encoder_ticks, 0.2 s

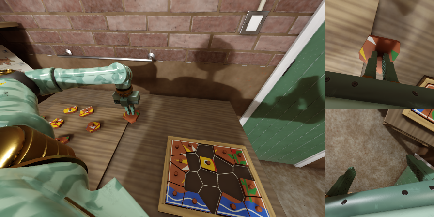R joints 102 78 -73 122 -128 131 -158, 402 -364 1000, 1 1 -100, 42 91 1, 110. L joints 112 87 -104 118 120 -103 -83, 402 430 891, 0 0 -100, 56 -83 0, 12. Torso joints 245. Base. Head 37 42. Camera 174 50 1285, 59 45 -67, 60 -80 0
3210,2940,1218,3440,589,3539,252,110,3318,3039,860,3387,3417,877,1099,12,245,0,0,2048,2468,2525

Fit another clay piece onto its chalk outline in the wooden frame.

3210,2940,1218,3439,589,3537,252,110,3401,2967,763,3449,3413,911,1219,0,245,0,0,2048,2468,2525
